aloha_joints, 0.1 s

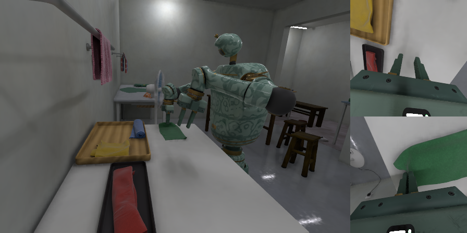R joints 68 29 -68 111 114 -130 -60, 433 -106 32, 0 1 -100, -1 100 1, 3. L joints 84 72 -66 126 117 -107 -4, 445 309 152, 26 -7 -96, -96 -1 -26, 31. Torso joints 298. Base. Camera 661 1030 386, -23 -94 -26, -97 22 6
[1.467, 1.256, -1.149, 2.192, 2.034, -1.873, -0.065, 0.28, 1.195, 0.512, -1.192, 1.936, 1.990, -2.274, -1.039, 0.03, 0.298, 0.000, 0.000, 0.000]

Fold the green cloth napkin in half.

[1.466, 1.256, -1.149, 2.191, 2.033, -1.872, -0.067, 0.28, 1.275, 0.471, -1.237, 1.917, 2.061, -2.296, -0.973, 0.05, 0.298, 0.000, 0.000, 0.000]
